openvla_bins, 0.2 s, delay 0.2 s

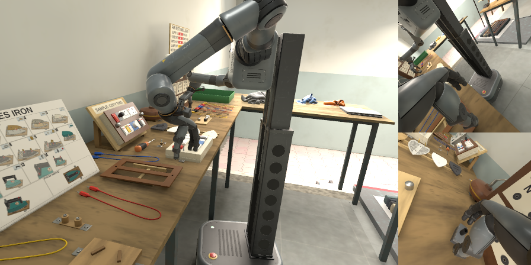R -100 -167 1903, -5 95 29, -73 16 -66, 58, tips 17 10 123, 27 84 125, 6 84 125, -13 41 67. L -44 57 831, -6 95 30, -53 23 -82, 72, tips 17 -2 124, 28 -91 125, 6 -91 125, -13 -41 66. Base. Camera 463, 6 -95 -30

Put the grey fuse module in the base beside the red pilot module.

127 129 129 128 128 128 118 128 130 128 128 126 128 128 126 128 128 128 128 128 128 128 128 128 128 193 128 128 128 128 128 128 128 128 128 128 128 128 128 128 128
